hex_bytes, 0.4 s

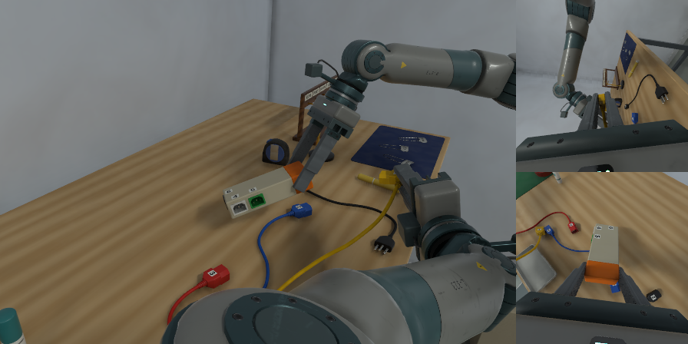R 88 363 704, -45 87 -20, -17 14 98, 71. L 250 292 577, 3 2 100, 27 96 -3, 16. Camera 478, 2 45 89, 100 -4 0

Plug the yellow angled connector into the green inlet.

6F378969CA487ED52B868800800800800800800FF5
